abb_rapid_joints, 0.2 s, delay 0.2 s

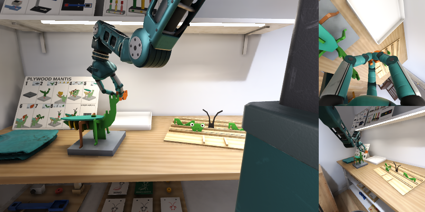R joints -32 38 77 10 -101 108, 545 234 965, 28 -39 -88, 18 -88 45, 1, tips 0 -7 151, 6 3 152, -12 7 153. Torso joints 735. Base. Camera -142 180 1073, 95 -18 -24, -19 -98 0
MoveAbsJ [-32.4,37.5,77.5,10.0,-101.4,107.6], vmax, fine, tool0;
g_MoveTo 1.3;
Set_thumb [0.0,-6.6,151.4];
Set_index [5.7,3.3,151.7];
Set_middle [-11.8,6.8,153.2];
Set_torso [734.8];
Set_base [0.0,0.0,0.0];

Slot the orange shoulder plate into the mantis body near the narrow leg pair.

MoveAbsJ [-38.3,37.7,81.4,13.8,-107.3,97.8], vmax, fine, tool0;
g_MoveTo 9.3;
Set_thumb [0.0,8.2,142.6];
Set_index [-14.3,-8.7,136.8];
Set_middle [12.1,-7.1,137.3];
Set_base [0.1,0.0,0.0];
